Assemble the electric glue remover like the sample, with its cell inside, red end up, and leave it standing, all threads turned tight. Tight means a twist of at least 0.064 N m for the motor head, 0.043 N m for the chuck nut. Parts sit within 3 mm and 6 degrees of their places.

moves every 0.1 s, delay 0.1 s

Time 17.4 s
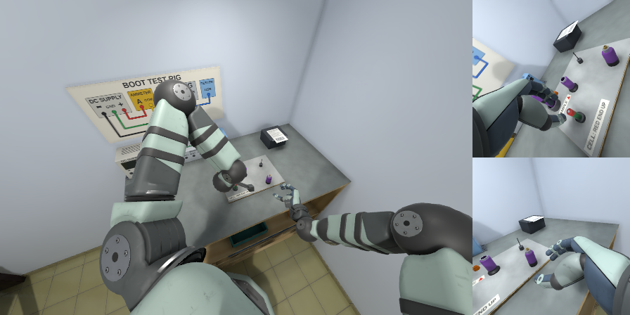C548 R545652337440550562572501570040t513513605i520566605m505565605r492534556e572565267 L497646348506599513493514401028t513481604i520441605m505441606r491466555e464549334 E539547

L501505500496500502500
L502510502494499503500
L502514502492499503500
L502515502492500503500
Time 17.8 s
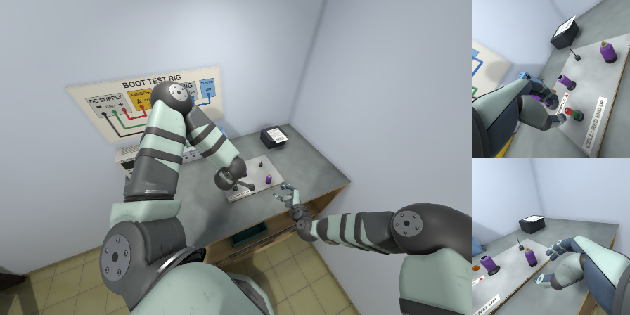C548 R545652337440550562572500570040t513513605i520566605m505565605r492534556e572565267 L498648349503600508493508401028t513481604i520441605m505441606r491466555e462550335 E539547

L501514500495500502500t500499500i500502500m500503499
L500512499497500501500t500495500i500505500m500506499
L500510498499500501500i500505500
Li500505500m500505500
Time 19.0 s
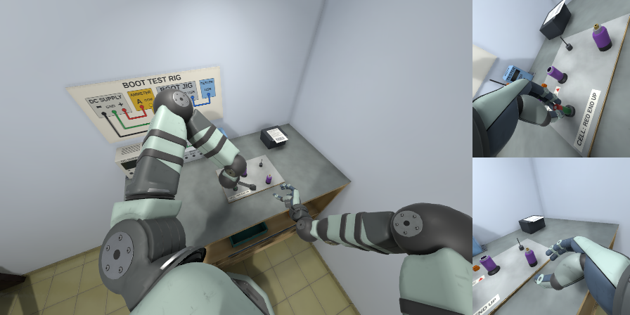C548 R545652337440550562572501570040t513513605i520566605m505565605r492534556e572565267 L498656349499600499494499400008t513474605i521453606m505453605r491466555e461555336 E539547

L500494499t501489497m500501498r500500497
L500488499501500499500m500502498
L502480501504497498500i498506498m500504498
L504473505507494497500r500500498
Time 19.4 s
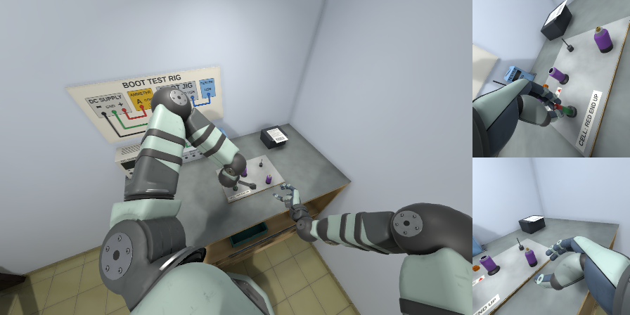C548 R544652337440550562572501570040t513513605i520566605m505565605r492534556e572565267 L498654349500600500494500400007t512472604i521453606m506452605r491466553e460553336 E539547

L509470512509491495500r500500498
L512472519509488495500
L514481524505485496500r500500498e523487492
L515489527501484498500e524491493
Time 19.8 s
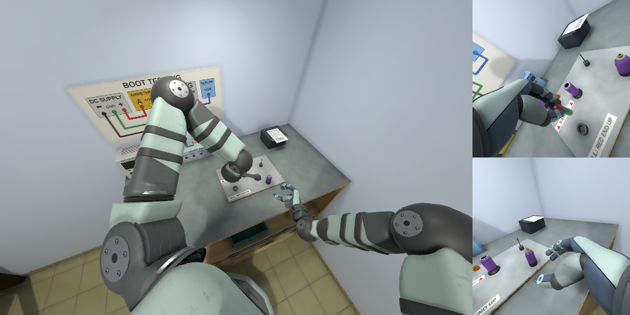C548 R545652337440550562572500570040t513513605i520566605m505565605r492534556e572565267 L501643355505599511507511401007t512472604i520453606m506453605r491466551e465546333 E539547

L515490527496485500500t502491498r500499498
L514489524492487503500
L511492518490490503500
L507499510491493503500m499503499r500499499
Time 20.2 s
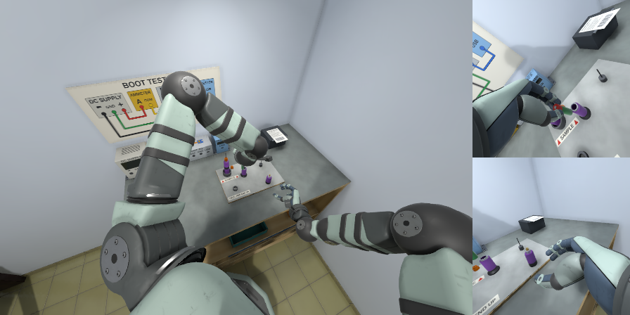C548 R544652337440550562572501570040t513513605i520566605m505565605r492534556e571565267 L507638367502600508528507404007t512472605i520453606m506453605r491465549e472543330 E539547

L503505504
L501507500499499501500
L499505499
hold
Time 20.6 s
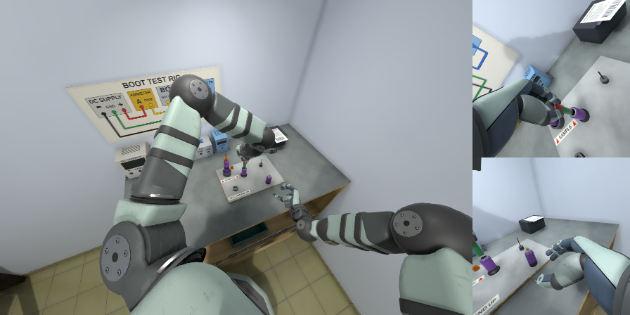C548 R544652337440550562572501570040t513513605i520566605m505565605r492534556e571565267 L509640370499600499534500406007t512472605i520453606m505453605r491464548e475545331 E539547

L500499499500500500500
L500499498
hold
hold
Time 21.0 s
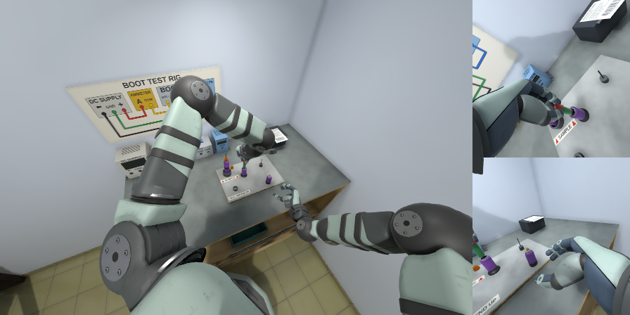C548 R544652337440550562572501570040t513513605i520566605m505565605r492534556e572565267 L509640370499600499534500406007t512472605i520453606m505453605r491464548e476545331 E539547

hold
L500500499500500499500
L500501500499500498500
L499502500498500498500
L499502499
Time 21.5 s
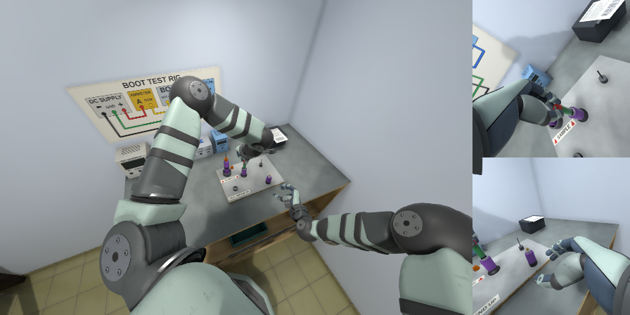C548 R544652337440550562572501570040t513513605i520566605m505565605r492534556e571565267 L509641370501600498535498406007t512472605i520453606m505453605r491464548e475546331 E539547

L500502499
L501502499
L500502499
L500504498
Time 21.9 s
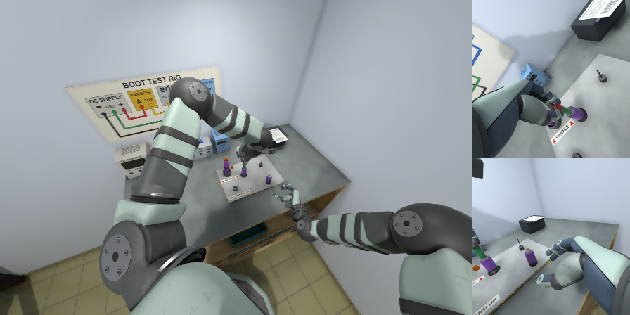C548 R544652337440550562572501570040t513513605i520566605m505565605r492534556e572565267 L509642370502600497534497406007t512472605i520453606m505453605r491464548e474547332 E539547

L500499499
L500498498t502490497i499508498m500504499r500500499
hold
Li498508497
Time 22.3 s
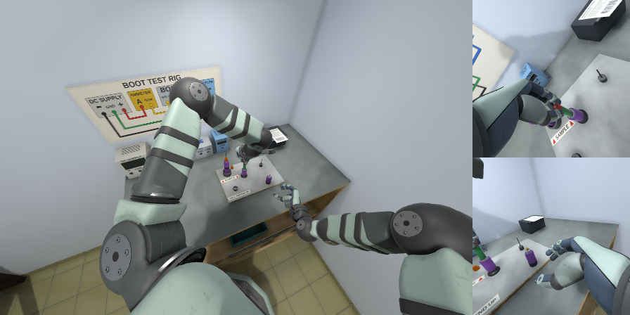C548 R544652337440550562572501570040t513513605i520566605m505565605r492534556e572565267 L509643370502600497534497406006t513472605i521453606m505453605r491464548e474547332 E539547

Lm500503498
hold
Lt502490497i498507497r500499500
L500497499t502491497i499506498m500502499
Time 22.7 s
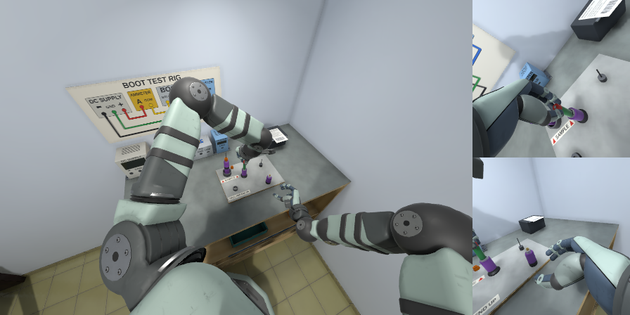C548 R544652337440550562572501570040t513513605i520566605m505565605r492534556e572565267 L509642370502600497534497406006t513472605i520453606m505453605r491464547e474547332 E539547

L500495499
L500495498
Li498507497
hold
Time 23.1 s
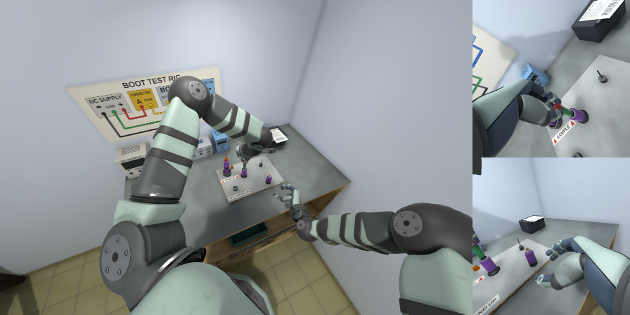C548 R544652337440550562572501570040t513513605i520566605m505565605r492534556e572565267 L509641370502600497534497406006t513472604i521453606m505453605r491463547e474546331 E539547

hold
hold
hold
hold
L500499497502500500500
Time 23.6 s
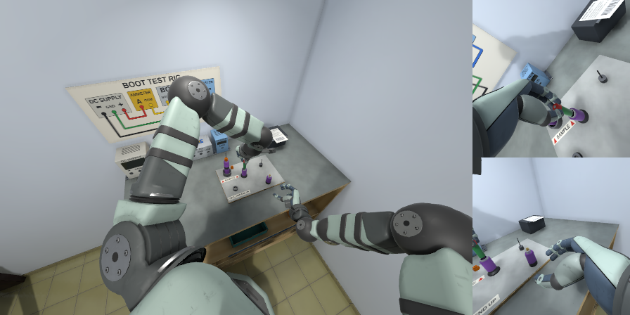C548 R544652337440550562572501570040t513513605i520566605m505565605r492534556e572565267 L509641370502600497534497406006t513472604i521453606m505453605r491463547e474546331 E539547

L500499496504500500500
L500499496505500500500
L500499496504500499500
hold
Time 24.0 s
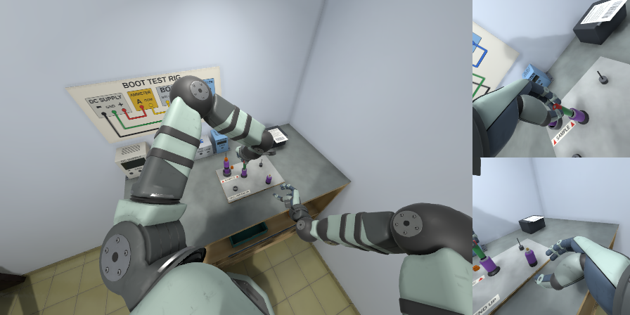C548 R544652337440550562572501570040t513513605i520566605m505565605r492534556e572565267 L509641369502600503534502406006t513472604i521453606m505453605r491463547e475546331 E539547

L499499498501500500500
hold
hold
hold
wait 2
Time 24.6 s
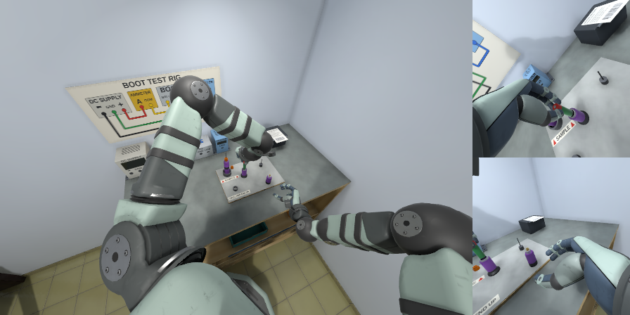C548 R544652337440550562572501570040t513513605i520566605m505565605r492534556e572565267 L509641369502600504534503406006t513472604i521453606m505453605r491463547e475546331 E539547

hold
L501500498501500501500
L501501498
hold
L500501499
L500502499
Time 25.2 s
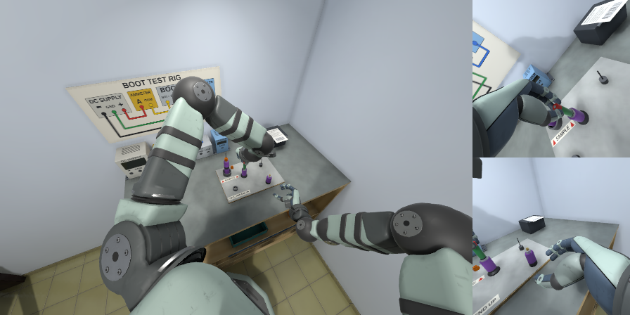C548 R544652337440550562572501570040t513513605i520566605m505565605r492534556e571565267 L509642369501600505534504406006t513472604i521453606m505453605r491463547e476546331 E539547

L500503499
L500504498
L500499498t502490497i498508497
Lm500503498
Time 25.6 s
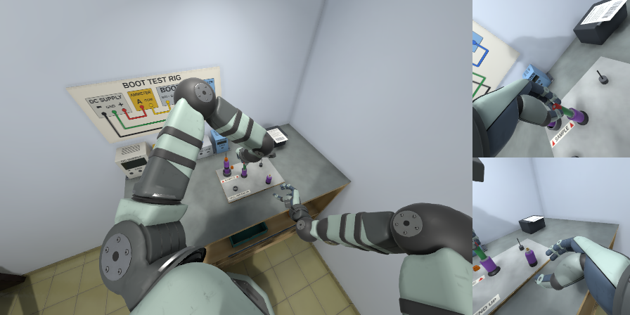C548 R544652337440550562572500570040t513513605i520566605m505565605r492534556e572565267 L509643369501600505534504406006t513472604i521453606m505453605r491463547e477547331 E539547

hold
hold
hold
hold
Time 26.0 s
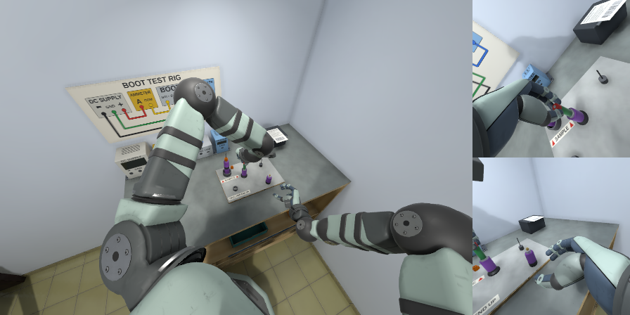C548 R544652337440550562572501570040t513513605i520566605m505565605r492534556e571565267 L509643369501600504534504406006t513472604i521453606m505453604r491463547e477547331 E539547

L500496498t502492498i498507498m500503500
L500494498
L500495499
L500497499
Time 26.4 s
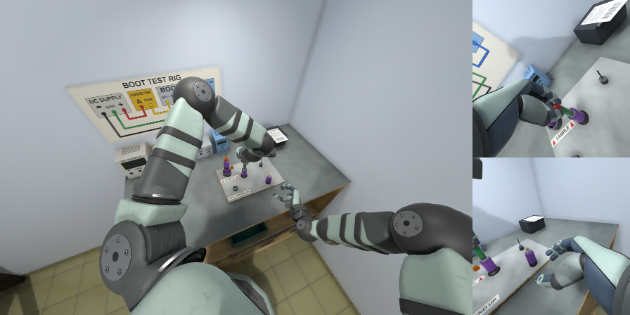C548 R544652337440550562572501570040t513513605i520566605m505565605r492534556e572565267 L509642369501600505534504406006t513472604i521453606m505453605r491463547e476546331 E539547

hold
hold
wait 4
L501500498501500502500
L501501498
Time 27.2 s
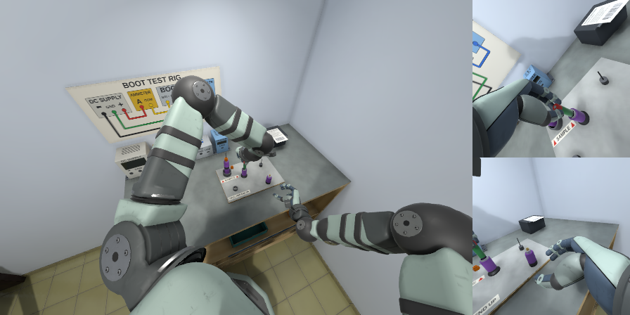C548 R544652337440550562572501570040t513513605i520566605m505565605r492534556e572565267 L509641369501600505534504406006t513472605i521454606m505453605r491463547e476546331 E539547

L501501498501500501500
L500501498
L499502498
L499503499
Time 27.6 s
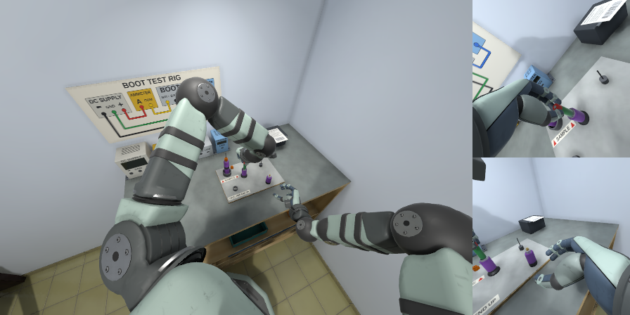C548 R544652337440550562572501570040t513513605i520566605m505565605r492534556e571565267 L509642369499600506534506406006t513472605i521454606m505453605r491463547e478546330 E539547

L500504499
L500499498t503490497m500503498
Lt503489497i497508497
hold
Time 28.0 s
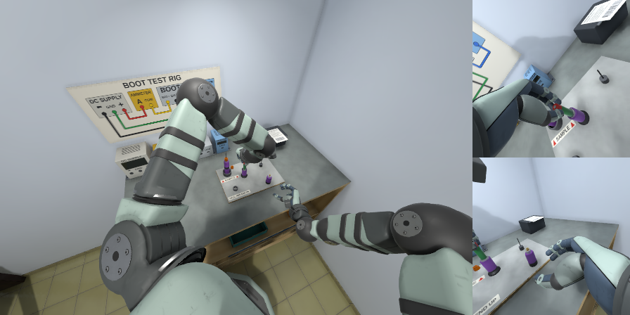C548 R544652337440550562572500570040t513513605i520566605m505565605r492534556e572565267 L509642369500600506534506406006t513472605i521454606m505453605r491463547e478547331 E539547

hold
hold
hold
L500496499t502491497i499507497m500502499
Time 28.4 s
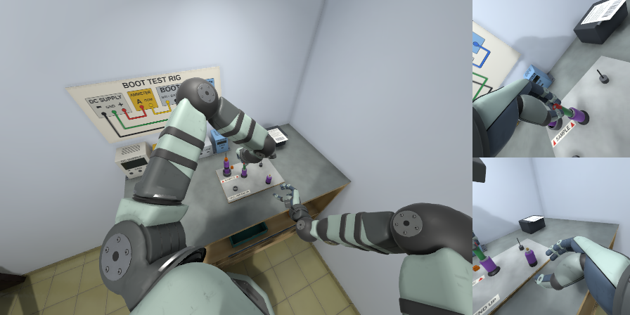C548 R544652337440550562572501570040t513513605i520566605m505565605r492534556e572565267 L509643369500600506534506406006t513472605i520453606m505453605r491463547e478546331 E539547

L500495499
L500495498t501491497
hold
hold
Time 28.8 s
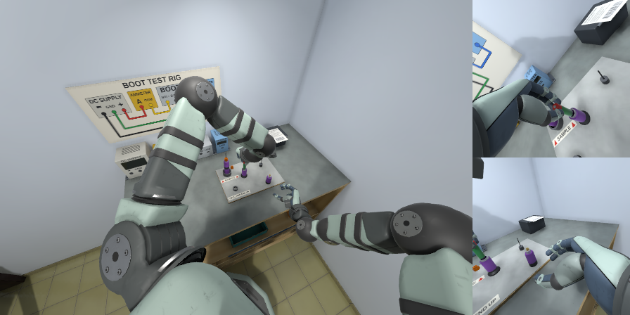C548 R544652337440550562572501570040t513513605i520566605m505565605r492534556e572565267 L509641369500600506534505406006t513472604i521453606m505453605r491463547e478546330 E539547

hold
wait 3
L501500499
hold
L501501499
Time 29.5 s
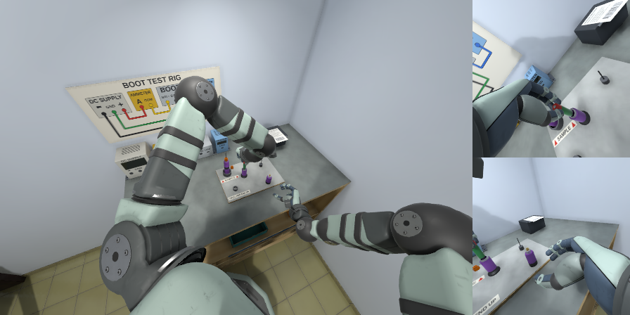C548 R544652337440550562572501570040t513513605i520566605m505565605r492534556e572565267 L509641369500600506534506406006t513472604i521453606m505453605r491463547e478546330 E539547

L500501499
L500502499
L500502499
L500503498
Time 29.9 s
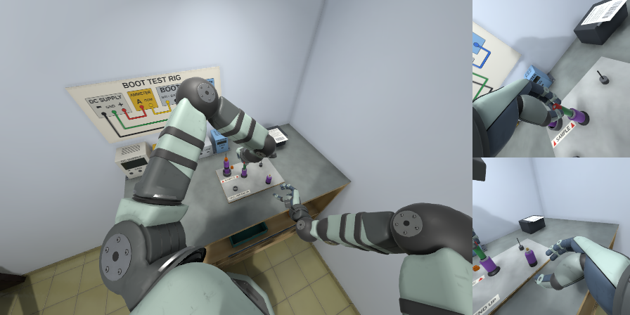C548 R544652337440550562572501570040t513513605i520566605m505565605r492534556e571565267 L509642369499600506534506406006t513472604i521453606m505453605r491463547e478546331 E539547

L500504498
L500505498
L500505499
L500505499
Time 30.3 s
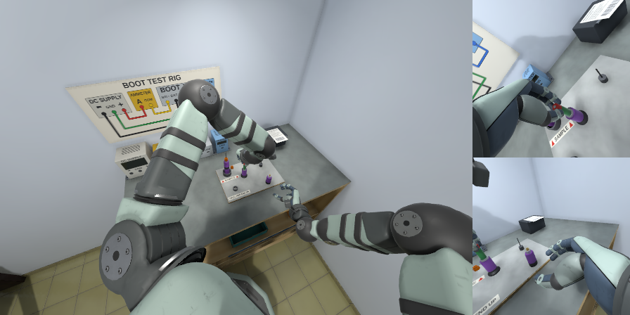C548 R544652337440550562572501570040t513513605i520566605m505565605r492534556e572565267 L509644369500600506534505406006t513472604i521454606m505453605r491463547e479548331 E539547

L500505499
L500504498
L500504498
L500505498
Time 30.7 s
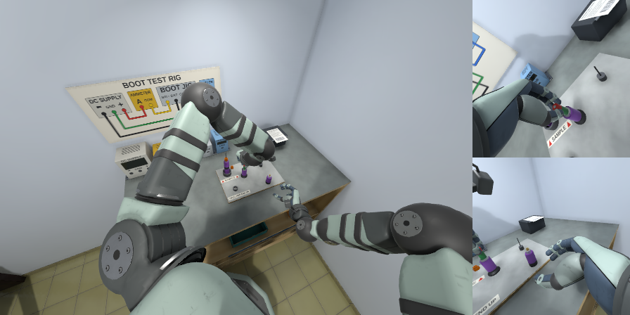C548 R544652337440550562572501570040t513513605i520566605m505565605r492534556e572565267 L509647369500600506534505406006t513472604i521454606m505453605r491463547e480549331 E539547

L500505499
L500505499
L500505499
L500505498
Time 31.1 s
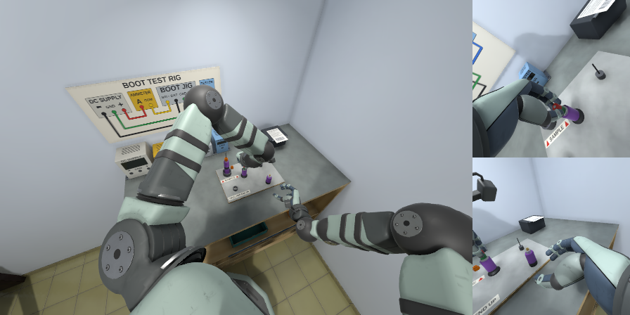C548 R544652337440550562572501570040t513513605i520566605m505565605r492534556e571565267 L509649369500600506534506406006t513472604i521454606m505453605r491463547e481551332 E539547

L500505498
L500504499
hold
hold
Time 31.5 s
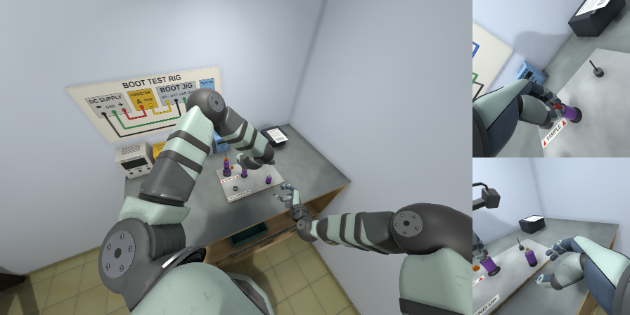C548 R544652337440550562572501570040t513513605i520566605m505565605r492534556e571565267 L509652369500600506534506406006t513472604i521454606m505453605r491463547e482553332 E539547

Lt502492498i498506498
L500499499500501500500t501497499i499502499m500501499
L500499498500500500500t500501500i500499500m500499500
hold
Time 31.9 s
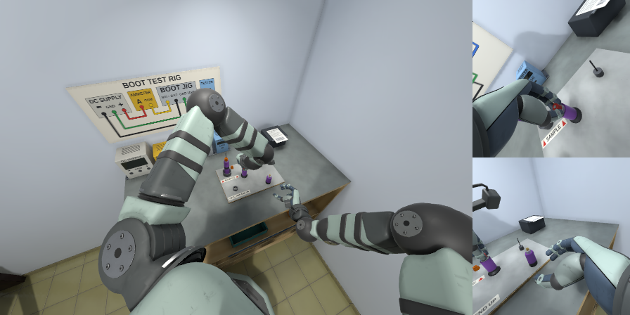C548 R544652337440550562572501570040t513513605i520566605m505565605r492534556e571565267 L509652369500600506534505406007t513473604i521453606m505453604r491463547e482553332 E539547

Lt500501500m500499500
L500498499
L500494499t500501500i500499500m500498500
L501489498t500501500
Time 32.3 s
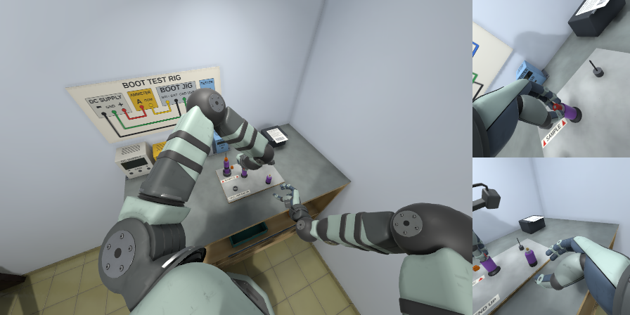C548 R544652337440550562572501570040t513513605i520566605m505565605r492534556e571565267 L509652369499600506534505406010t513474605i521452606m505452605r491463547e482552332 E539547

L507486495502504499500t500505499i500494499m500494500r500500501
L515486491504508497500t500507500i500490500m500491501r500501504
L526493485507512496500t500510500i499487500m500488501r500502505
L535499481508514495500t500510500i499488500m500489500r500502506
